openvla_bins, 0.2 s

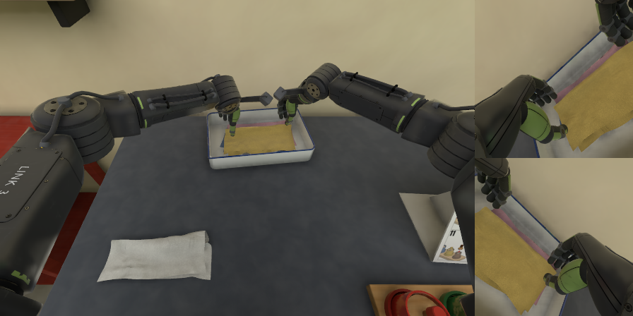R 160 -133 728, 0 63 78, -29 -74 60, 18, tips 15 31 124, 21 63 125, 4 63 125, -13 63 122, -28 66 109. L -15 -108 721, -1 63 78, -2 78 -63, 52, tips 15 -13 124, 21 -81 125, 4 -80 125, -13 -80 121, -27 -82 109. Base. Head 0 50. Camera 569, 0 -64 -77

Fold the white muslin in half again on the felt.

130 134 122 129 129 129 47 128 128 128 128 128 128 128 128 128 128 128 128 128 128 128 126 131 118 127 130 130 138 128 128 128 128 128 128 128 128 128 128 128 128 128 128 128 128 128 128 128 128
